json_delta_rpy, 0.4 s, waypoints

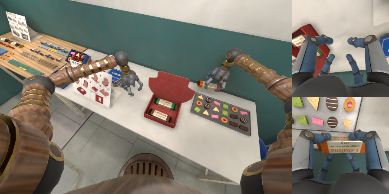R 759 -489 985, -2 1 -100, 89 45 -1, 77, tips 0 -52 178, 51 -2 178, -2 44 178, -45 1 178. L 644 153 1005, 0 -14 -99, -3 99 -14, 70, tips 0 45 179, 45 0 179, 0 -44 179, -44 0 179. Base. Head 5 55. Camera 113 6 1683, 57 5 -82, 9 -100 0

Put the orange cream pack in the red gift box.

{"right": {"position": {"x": -111.3, "y": 10.5, "z": 10.0}, "rotation": {"roll": 0.1, "pitch": 0.0, "yaw": 0.0}, "grip": 0.32, "thumb": {"thumb_x": 0.0, "thumb_y": 7.7, "thumb_z": -2.0}, "index": {"index_x": -11.0, "index_y": 4.8, "index_z": -3.0}, "middle": {"middle_x": 4.0, "middle_y": -10.0, "middle_z": -3.0}, "ring": {"ring_x": 11.5, "ring_y": -7.4, "ring_z": -4.0}}, "left": {"position": {"x": -0.8, "y": -0.5, "z": 0.9}, "rotation": {"roll": 0.5, "pitch": 0.0, "yaw": 0.1}, "thumb": {"thumb_x": 0.0, "thumb_y": 0.1, "thumb_z": 0.0}, "index": {"index_x": 0.2, "index_y": 0.0, "index_z": 0.2}, "middle": {"middle_x": 0.0, "middle_y": -0.1, "middle_z": -0.1}, "ring": {"ring_x": -0.4, "ring_y": 0.1, "ring_z": 0.1}}, "base": {"forward": 0.1, "left": 0.0, "turn_left": 0.1}, "head": {"pan": -0.1, "tilt": 0.0}}
